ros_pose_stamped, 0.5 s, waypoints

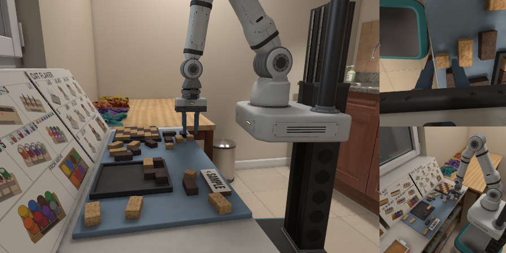R 372 51 50, 1 0 -100, 99 13 1, 31. Camera 432 945 278, -6 -97 -23, -100 6 1
pose: {position: {x: 0.3725, y: 0.0511, z: 0.0500}, orientation: {x: 0.660, y: 0.751, z: 0.004, w: 0.001}}
gripper: {position: 0.0313}

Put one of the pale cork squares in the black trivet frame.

pose: {position: {x: 0.3736, y: 0.0516, z: 0.0347}, orientation: {x: 0.660, y: 0.751, z: 0.003, w: 0.001}}
